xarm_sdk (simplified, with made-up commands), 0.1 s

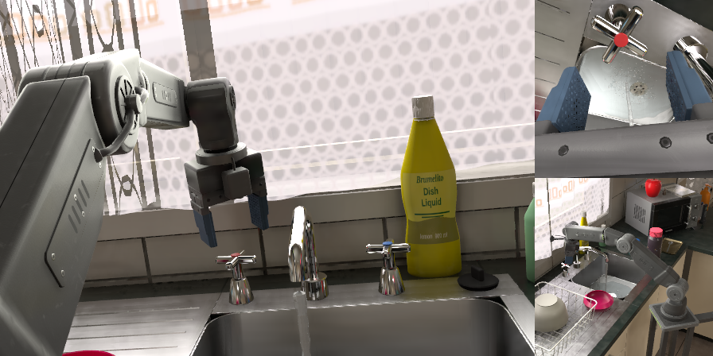R 451 426 1022, 10 10 -99, 98 -19 8, 70. Camera 17 -252 1235, 59 79 -18, 78 -61 -12
arm.set_servo_cartesian([450.9, 426.1, 1021.9, 175.4, -6.5, 79.4])
arm.set_gripper_position(633)

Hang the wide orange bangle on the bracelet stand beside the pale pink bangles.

arm.set_servo_cartesian([452.1, 426.9, 1017.9, 175.3, -6.5, 80.3])
